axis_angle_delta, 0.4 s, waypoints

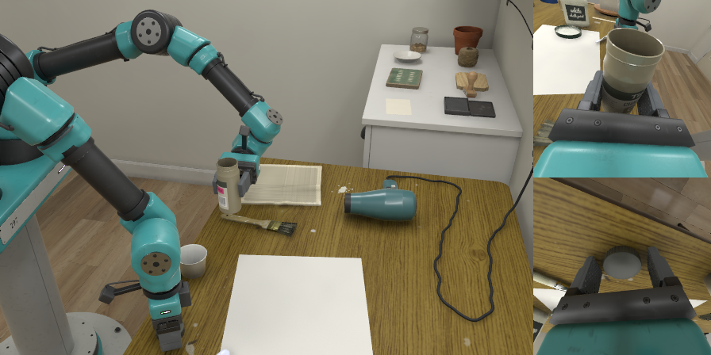R 608 -442 16, -1 0 -100, -35 94 0, 72. L 681 -111 132, -17 -98 -13, -99 17 0, 51. Camera 879 -1127 758, -9 86 -51, 100 9 -3

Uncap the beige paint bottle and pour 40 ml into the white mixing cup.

right position: -0.5 0.9 5.2; rotation: 0.36 0.24 -0.90 11.9; gripper: 7.5
left position: 0.0 -0.5 0.0; rotation: 0.13 -0.71 0.69 3.1; gripper: 4.4
